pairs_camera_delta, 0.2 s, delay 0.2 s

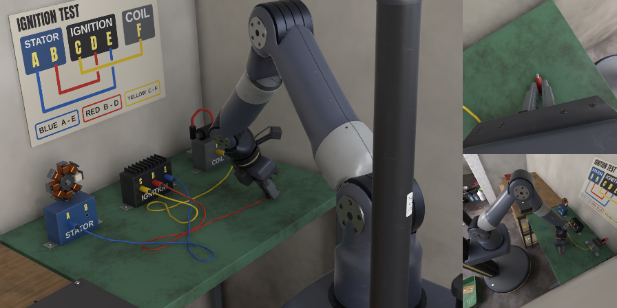R 92 90 1708, 44 65 62, 61 29 -74, 11. Base. Camera 774, -5 -92 -39

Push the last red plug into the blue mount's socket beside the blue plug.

position x=-41 y=-23 z=-26 rotation rx=-0.6 ry=-11.5 rz=-4.6 grip=-11 | base forward=+0 left=+0 turn_left=+0.0
